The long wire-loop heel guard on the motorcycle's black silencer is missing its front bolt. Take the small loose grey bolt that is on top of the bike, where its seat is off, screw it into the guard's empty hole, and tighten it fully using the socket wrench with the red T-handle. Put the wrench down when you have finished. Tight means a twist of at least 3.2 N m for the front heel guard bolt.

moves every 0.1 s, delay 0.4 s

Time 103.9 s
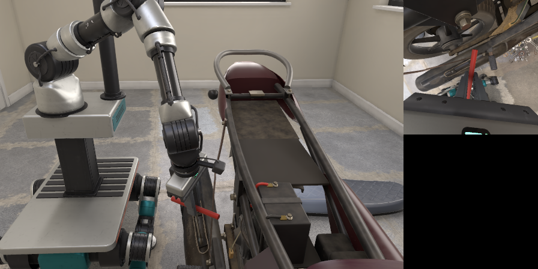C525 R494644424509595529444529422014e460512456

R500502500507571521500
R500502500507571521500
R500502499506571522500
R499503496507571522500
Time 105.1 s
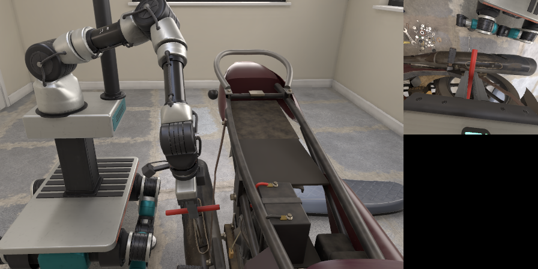C525 R493645421510595529505471596014e469523468

R500501498500508502540
R500500499500502501522
hold
hold
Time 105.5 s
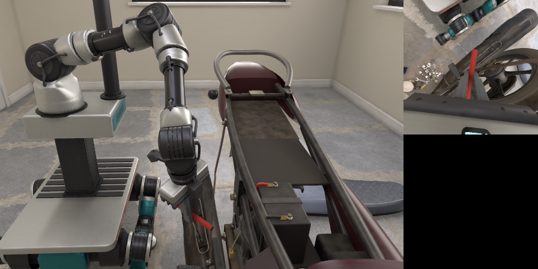C525 R492646418509595529568473569024e470527468

R499499499
R497489492
R495479485500499499500
R495476485499496498500e496490495
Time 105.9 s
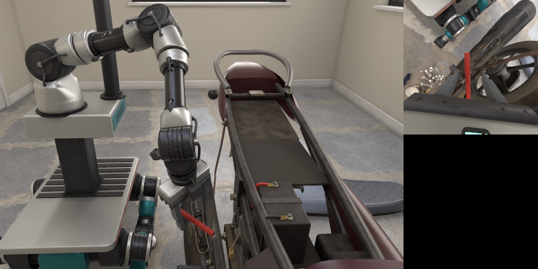C525 R492646418509596528573474564068e470528468

R496482490499488496500
R498491497497469491500
R499496498495450485500
R500499500493436481500
R500500500492430480500
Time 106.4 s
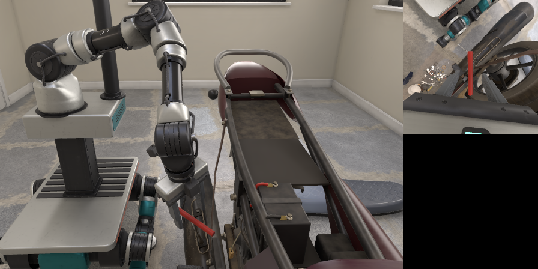C525 R491641414510596528572474565068e469525466

R500500500492429479500
R500500500492429479500e493490491
R500500500493429479500
R501500501493429479500
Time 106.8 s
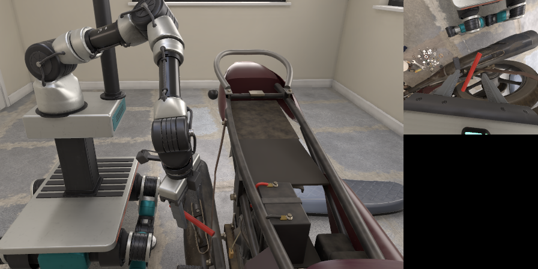C525 R490639413510595528530470591068e468522465

R500500500492429479500
R500500500492429479500
R500500500492429479500
R500500500493429479500
